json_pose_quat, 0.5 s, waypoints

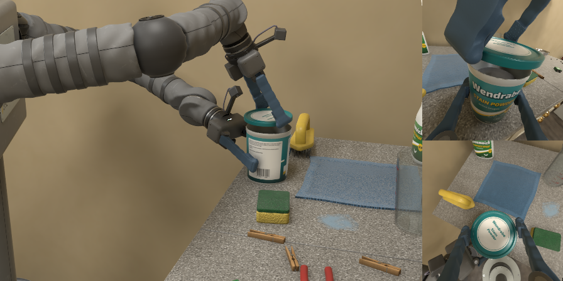R 659 79 159, 46 10 -88, 21 -98 0, 109. L 655 73 50, 61 -74 -29, -77 -63 0, 99. Camera 400 -1272 575, 8 94 -33, 100 -9 1
{"right": {"position": [0.659, 0.079, 0.159], "rotation": [0.027, -0.965, -0.101, -0.241], "gripper": 0.109}, "left": {"position": [0.655, 0.073, 0.050], "rotation": [0.256, 0.725, -0.342, 0.540], "gripper": 0.099}}

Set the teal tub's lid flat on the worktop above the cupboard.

{"right": {"position": [0.658, 0.078, 0.176], "rotation": [0.027, -0.965, -0.101, -0.240], "gripper": 0.100}, "left": {"position": [0.653, 0.072, 0.051], "rotation": [0.257, 0.724, -0.344, 0.540], "gripper": 0.124}}
